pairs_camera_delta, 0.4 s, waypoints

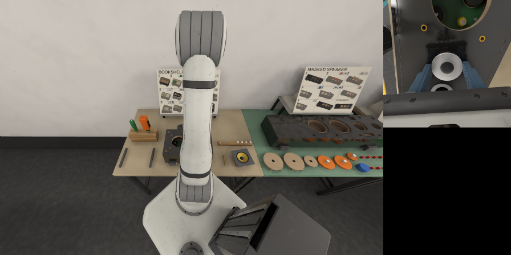R 23 78 795, 0 62 78, -26 -76 60, 56. Base. Head -45 51. Camera 806, 0 -63 -78

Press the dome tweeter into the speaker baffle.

position x=+0 y=+1 z=+2 rotation rx=+0.1 ry=+0.0 rz=+0.0 grip=+12 | base forward=+0 left=+0 turn_left=+0.0
